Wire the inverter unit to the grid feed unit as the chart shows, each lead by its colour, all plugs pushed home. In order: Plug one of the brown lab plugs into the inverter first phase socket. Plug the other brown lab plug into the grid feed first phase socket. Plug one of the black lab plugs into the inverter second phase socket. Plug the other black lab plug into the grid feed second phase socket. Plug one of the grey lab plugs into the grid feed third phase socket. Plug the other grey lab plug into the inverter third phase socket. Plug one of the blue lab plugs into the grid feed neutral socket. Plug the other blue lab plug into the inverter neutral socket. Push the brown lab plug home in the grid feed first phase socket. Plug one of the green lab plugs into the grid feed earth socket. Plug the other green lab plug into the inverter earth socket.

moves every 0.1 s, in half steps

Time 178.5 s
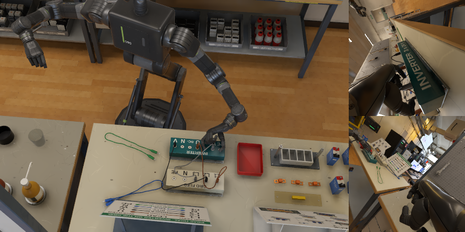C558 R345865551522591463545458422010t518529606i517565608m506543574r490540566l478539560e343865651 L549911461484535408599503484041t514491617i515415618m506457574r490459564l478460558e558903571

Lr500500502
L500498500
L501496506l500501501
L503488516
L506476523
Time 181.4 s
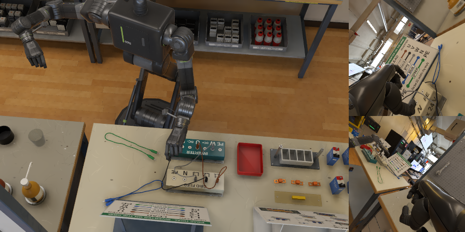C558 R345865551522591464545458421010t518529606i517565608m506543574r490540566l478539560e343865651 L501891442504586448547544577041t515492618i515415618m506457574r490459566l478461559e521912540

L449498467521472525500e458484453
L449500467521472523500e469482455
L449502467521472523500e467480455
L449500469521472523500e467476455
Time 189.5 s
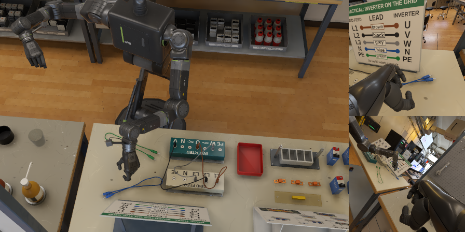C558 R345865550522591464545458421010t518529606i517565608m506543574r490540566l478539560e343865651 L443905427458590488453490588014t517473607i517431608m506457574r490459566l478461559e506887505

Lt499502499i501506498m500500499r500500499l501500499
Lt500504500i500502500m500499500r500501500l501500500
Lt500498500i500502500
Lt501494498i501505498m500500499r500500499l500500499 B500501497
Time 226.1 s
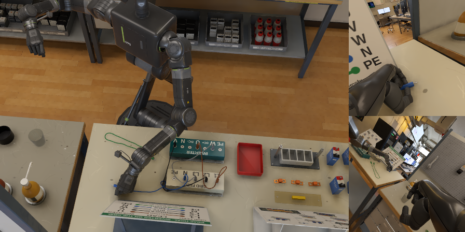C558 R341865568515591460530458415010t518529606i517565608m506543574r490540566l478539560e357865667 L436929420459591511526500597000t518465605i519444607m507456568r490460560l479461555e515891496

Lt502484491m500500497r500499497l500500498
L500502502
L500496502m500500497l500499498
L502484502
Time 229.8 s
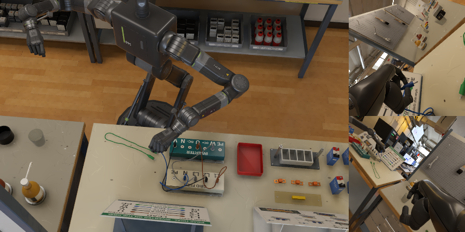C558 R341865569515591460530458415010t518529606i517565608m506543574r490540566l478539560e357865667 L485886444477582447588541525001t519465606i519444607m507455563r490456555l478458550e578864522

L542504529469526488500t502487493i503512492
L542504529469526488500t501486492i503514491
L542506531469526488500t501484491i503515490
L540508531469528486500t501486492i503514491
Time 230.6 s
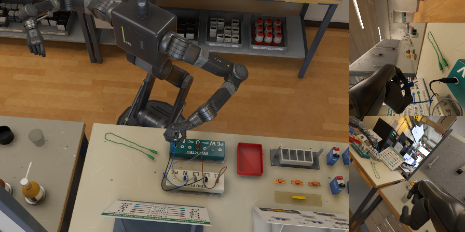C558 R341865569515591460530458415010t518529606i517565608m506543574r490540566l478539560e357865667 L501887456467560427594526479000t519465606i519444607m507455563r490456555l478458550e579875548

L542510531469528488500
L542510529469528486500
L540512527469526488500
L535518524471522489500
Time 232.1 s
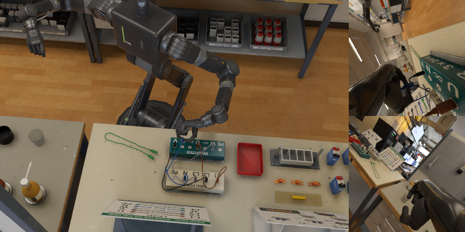C558 R341865569514591460530458415010t518529606i517565608m506543574r490540566l478539560e357865667 L512898465454542421587503451001t519465606i519444608m507455562r490456555l478458550e572886562

hold
hold
hold
L500514498496500501500
L500528498492500500500
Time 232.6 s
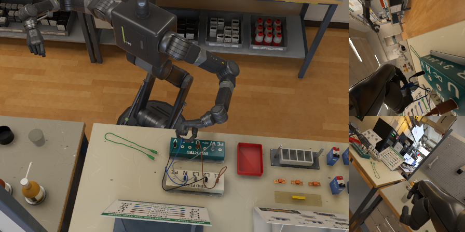C558 R341865569514591460530458415010t518529606i517565608m506543574r490540566l478539560e357865667 L511898465454541421587503451001t518465606i519444608m507455562r490456555l478458550e572887562

L500540498490500500500
L500542498490500500500
L500534498494500499500
L500524498
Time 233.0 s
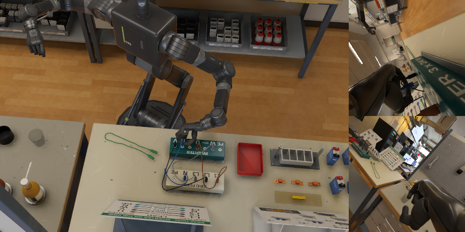C558 R341865569515591460530458415010t518529606i517565608m506543574r490540566l478539560e357865667 L511906465454536419587500451001t518465606i519444608m507455562r490456555l478458550e568891564

L500512498
L500510498
hold
hold
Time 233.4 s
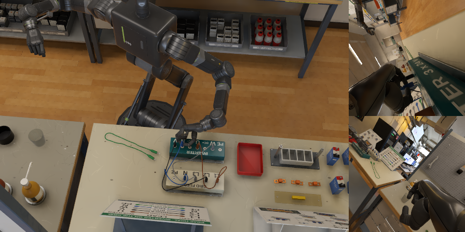C558 R341865569515591460530458415010t518529606i517565608m506543574r490540566l478539560e357865667 L511908465454536419587499451001t518465606i519443608m507455562r490456555l478458550e567892565

hold
L502506498
L502512498
L504518497t501493497i501508495m500500501e499500504
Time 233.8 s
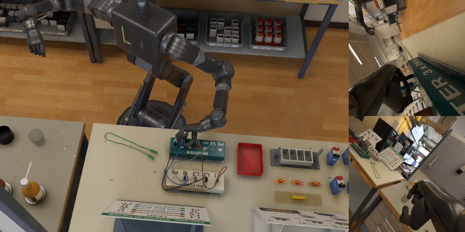C558 R341865569515591460530458415010t518529606i517565608m506543574r490540566l478539560e357865667 L511908465454536419587499451001t518465606i519443607m507455562r490456555l478458550e567892565

L504522497t502491496i502510494
L503522495t502489495i502511493
L503524495t503487494i503513492
L503524495t503486493i503514491
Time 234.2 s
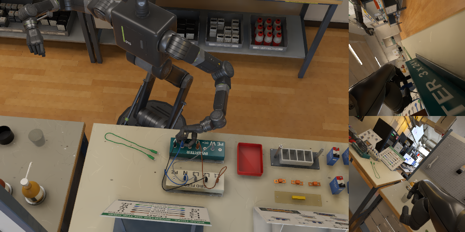C558 R341865569515590460530457415010t518529606i517565608m506543574r490540566l478539560e357864667 L512910465454536419587499451001t516465605i519443607m507455563r490456555l478458550e567892565

L505524495t504485493i503516490
L503518495
Lt503485492
Li503516490
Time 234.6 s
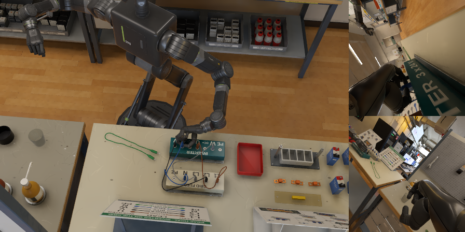C558 R341865569515590460530457415010t518529606i517565608m506543574r490540566l478539560e357864667 L512912465454536419587499451000t515464605i519443608m507455563r490456555l478458550e566893565

hold
hold
L502510498
L502506498
L500502498
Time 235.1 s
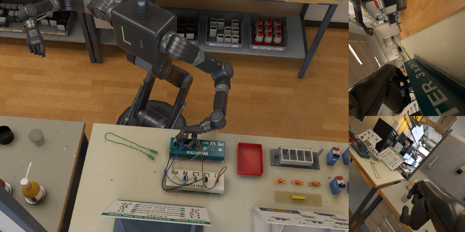C558 R341865569515591460530458415010t518529606i517565608m506543574r490540566l478539560e357864667 L512912465454536419587499451000t514464605i518443608m507455563r490456555l478458550e566892565

L500498498
L500498498
hold
hold
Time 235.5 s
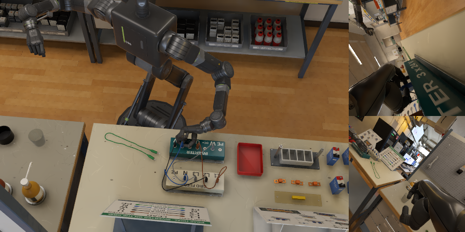C558 R341865569515591460530458415010t518529606i517565608m506543574r490540566l478539560e357864667 L512911465454536419587499451000t515464605i518443608m507455563r490456555l478458550e567892565

Re503514493
Re502538477 Lt503489494i503513492
Re503560461 Lt503493497i502508496m500500499
Re502568449 Lt502494497
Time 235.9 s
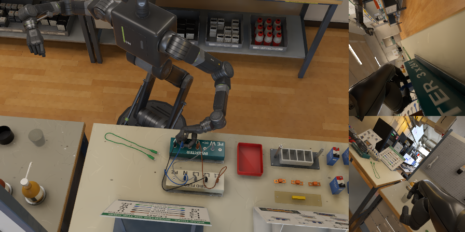C558 R341865569514590460530457415010t518529606i517565608m506543574r490540566l478539560e357870664 L512911465454536419587499451001t516465605i519443608m507455562r490456555l478458550e566892565

Re505568440 L500500498t503492496i502509495
Re506566434 Lt502490495i501511493
Re506564426 Lt502488494i501513492m500500501
Re505558422 Lt502489495i503512493
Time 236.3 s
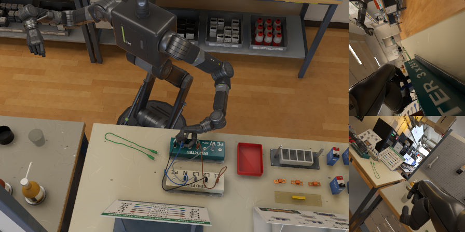C558 R341865569515590460530457415010t518529606i517565608m506543574r490540566l478539560e358883651 L512911465454536419587499451001t516465605i520443608m507455562r490456555l478458550e566892565

Re505550420 Lt503489494
Re503532442 Lt502487493i501514491
Lt503488494i503513492
Lt503487493i503514491
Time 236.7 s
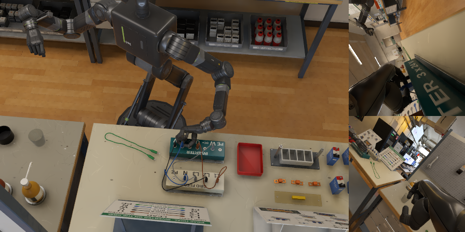C558 R341865569515591460530458415010t518529606i517565608m506543574r490540566l478539560e359890640 L512911465454536419587499451001t516465605i518443608m507455563r490456555l478458550e566892565

Lt503485492i503515490
Lt503484491i503516489
hold
Rt500498500i500503500 Lt501492496i501509495
Lt499500500i499500500
Ri500502500 Lt500501500i499499500
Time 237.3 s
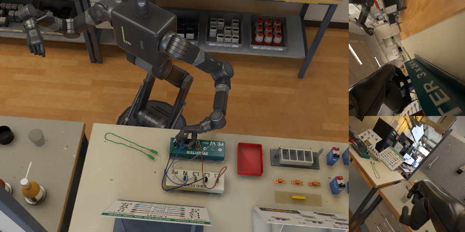C558 R341865569515591460530458415013t518527606i517567608m506543574r490540566l478539560e359890640 L512911465454536419587499451002t515465605i518442608m507455563r490456555l478458550e566892565

Lt500502500i500499500
Lt501503500i500499500
Lt500503500i500498499
Lt501507501i499493499m500501504r500502504l501502502
Lt501504501m500501506r500501503l501502505
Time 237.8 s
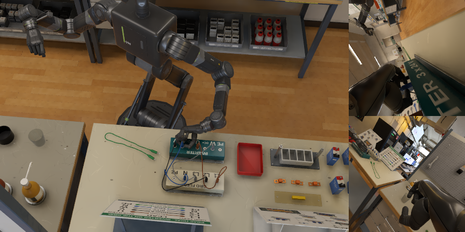C558 R341865569515591460530458415013t518527606i517568608m506543574r490540566l478539560e359890640 L512911465455536419587499451008t515469606i518439608m507455564r490457556l478459551e566892565

Lt502502501m500500506r500502507
Li500499500m500500506r500501503l500499504
Lt501499500m500500505l500501504
Lm500501504r500500502l500501504
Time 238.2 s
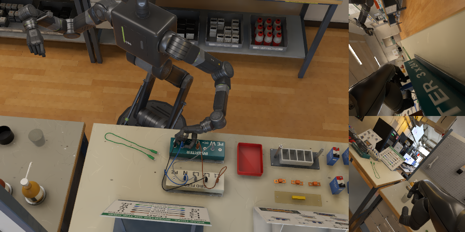C558 R341865569514591460530458415013t518527606i517568608m506543574r490540566l478539560e359890640 L512911465454536419587499451012t517472607i518434607m507456572r490459561l478460556e566892565

L500498502r500500503l501501503
L503496507r500500502
L509486515r500500502
L514472522m500500501
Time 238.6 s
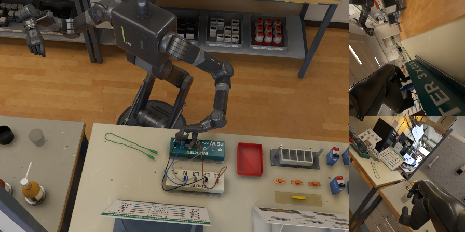C558 R341865569514591460530458415013t518527606i517568608m506543574r490540566l478539560e359890640 L513910466454536419587499451011t517471606i518435607m507457574r490459564l479461559e567892567

L515448524
L510422520502500500500r500501501e527466515
L495410507508500500500e537458491
L475416486518498501500e543454459
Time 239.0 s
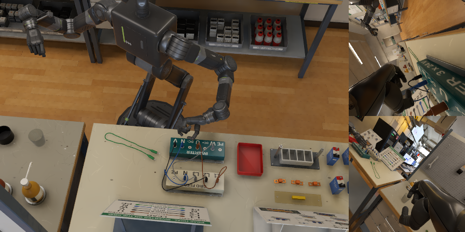C558 R341865569514591460530458415013t518527606i517568608m506543574r490540566l478539560e359890640 L514898471455538419587500451011t517471606i518435607m507457574r490460565l479461559e571886569

L454430470529496503500e543454427
L441440458535494502500e541448403
L436448455539494503500e535442394
L437452457541494502500e526436389
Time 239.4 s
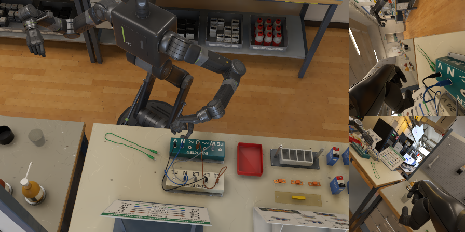C558 R341865568515591460530458415013t518527606i517568608m506543574r490540566l478539560e359890640 L505886464456554428589511455011t517471606i518435607m507457574r490460566l479461559e579876552

R499500492500502502500 L442454464541494502500e517434395
R497502482503506507500 L445456470541494502500
R494502467505510513500 L450456475539494501500
R488504449508516521500 L453460478541494500500
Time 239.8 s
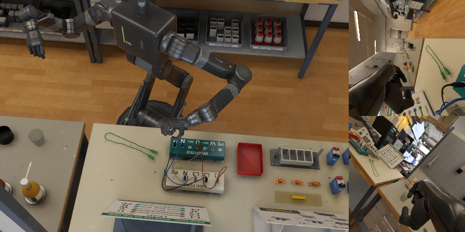C558 R340865566509592461529460413013t518527606i517568608m506543574r490540566l478539560e359889640 L495879459458571443590524463011t517471606i518435607m507457574r490460566l479461559e582864533

R485506434511520526500 L459462485541494502500
R484508426512524530500 L464466493541494502500
R486508425512524530500e476482472 L471468499539494503500
R486510425510524533500e479484463 L477468506539494501500
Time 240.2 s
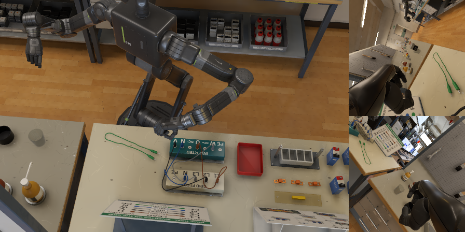C558 R337867553487594469523472407013t518527606i517568608m506543574r490540566l478539560e354885636 L488873457459583462591534474011t517471606i518435607m507457574r490460566l479461559e580854521

R486510425510524533500e477484455 L480470514541494500500
R484512426510524533500e480486451 L483472517541494500500
R484514426512524530500 L486476523541494502500
R486516425510524531500 L488478525539494503500
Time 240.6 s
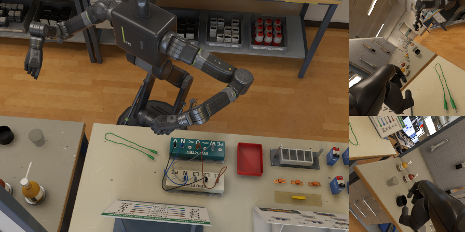C558 R334869539464591480512483402013t518527606i517568608m506543574r490540566l478539560e350882627 L484868461459590484591540488011t517471606i518435607m507457574r490460566l479461559e579849516

R488514435509520527500 L492482524535494502500
R491510451506516521500 L495484519527496501500
R492504471505510513500 L497490515516498501500
R495502487
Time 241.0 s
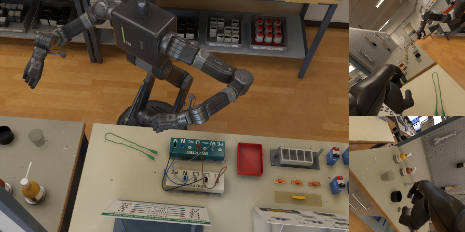C558 R331871529449586489503489401013t518527606i517568608m506543574r490540566l478539560e350881617 L484865465458591500591542499011t517471606i518435607m507457574r490460566l479461559e579848515

L499496504502500500500
hold
L498498500
hold
hold
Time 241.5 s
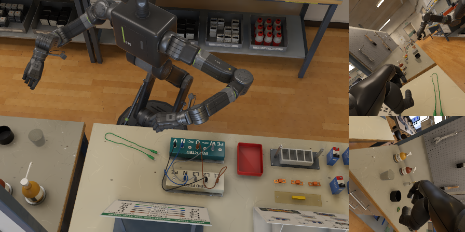C558 R331871529449585489503489401013t518527606i517568608m506543574r490540566l478539560e350881616 L483865466458591501591542499011t517471606i518435607m507457574r490460566l479461559e579847515

L498498502
R498500502 L497498505
hold
hold
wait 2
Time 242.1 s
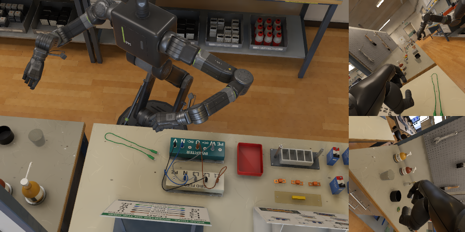C558 R331871529449585489503489401013t518527606i517568608m506543574r490540566l478539560e350881617 L483865466458591501591542499011t517471606i518435607m507457574r490460566l479461559e579848515

B499503505
B498507513
B497512523
B496518533
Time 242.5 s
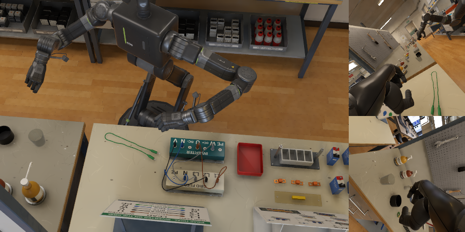C558 R337871522449585487508489401013t518527606i517568608m506543574r490540566l478539560e351881612 L491865466458591499591542503011t517471606i518435607m507457574r490460566l479461559e583847518

B494523542
B493528551
B492531558
B491535565
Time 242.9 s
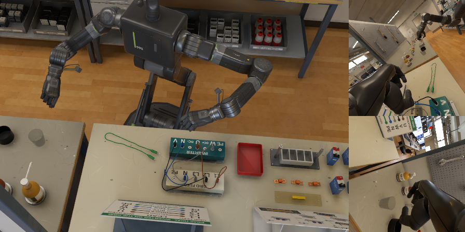C558 R360871499452585479523489403013t518527606i517568608m506543574r490540566l478539560e360881592 L522865467459591492589542517011t517471606i518435607m507457574r490460566l479461559e603847532

B489538572
B488541577
B487543581
B487544582
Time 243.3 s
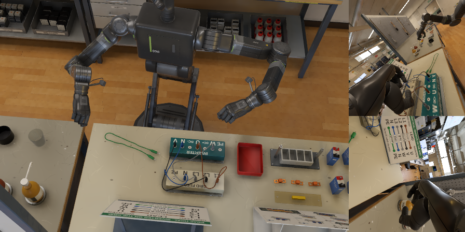C558 R400871473458585469544489411013t518527606i517568608m506543574r490540566l478539560e378881564 L565865478461591483583542536011t517471606i518435607m507457574r490460566l479461559e629848558

B486546585
B486546585
B487545584
B487544583
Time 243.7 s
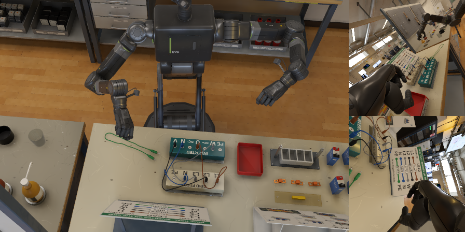C558 R450871456466585460564490424013t518527606i517568608m506543574r490540566l478539560e406881539 L608865500466591474572542555011t517471606i518435607m507457574r490460566l479461559e651848593

B488542580
B488540575
B489537569
L496498501 B490534564
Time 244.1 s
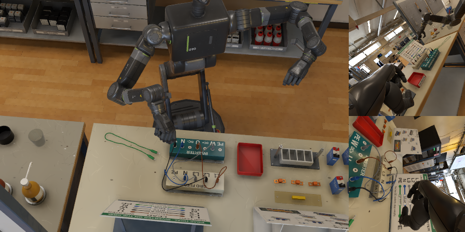C558 R495871451476585454579489439013t518527606i517568608m506543574r490540566l478539560e435881522 L640865528472591468558542569011t517471606i518435607m507457574r490460566l479461559e662848629

B492531558
B493526549
R496500499 B494522540
B496517531
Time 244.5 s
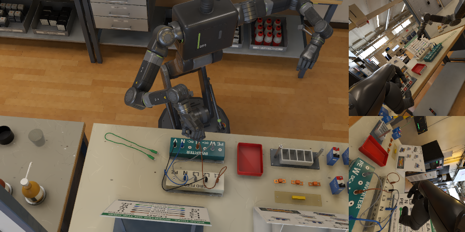C558 R524871453482585451586489450013t518527606i517568608m506543574r490540566l478539560e457881515 L657865549477591464549542576011t517471606i518435607m507457574r490460566l479461559e665848654

B498512521
B499506512
hold
hold
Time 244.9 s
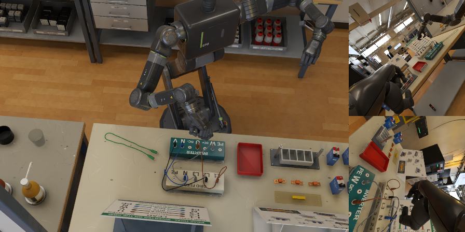C558 R530871454484585450588489453013t518527606i517568608m506543574r490540566l478539560e463881513 L660865554478591464546542578011t517471606i518435607m507457574r490460566l479461559e666847661

hold
hold
hold
hold
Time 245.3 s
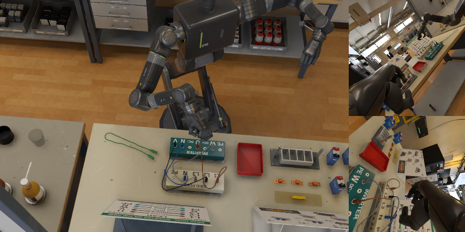C558 R530871454484585450588489453013t518527606i517568608m506543574r490540566l478539560e463881513 L660865554478591464546542578011t517471606i518435607m507457574r490460566l479461559e666848661

hold
hold
R506504491497504505500
R519508482494508509500
R537516469487514515500
